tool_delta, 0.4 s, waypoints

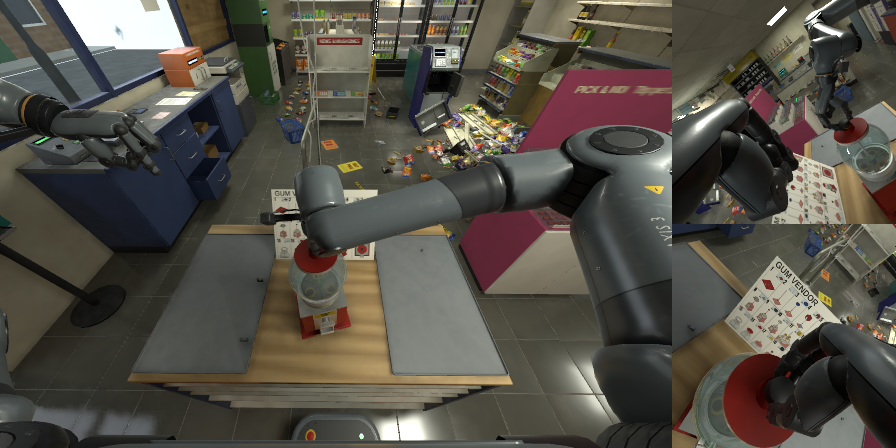R -52 426 346, 3 99 -17, -14 17 98, 27, tips 15 24 123, 25 68 125, 6 67 124, -13 42 57. L -362 241 389, 40 91 9, -89 41 -19, 0, tips 24 -44 81, 23 -47 124, 6 -44 75, -13 -41 67. Base. Head 0 46. Camera 806, 0 72 70, 100 0 0

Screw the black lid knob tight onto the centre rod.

R499502499500515591486t503518495i499492498m500493497r500500500 L499501501t501498500i500500500m500500500r500500501 B500500500
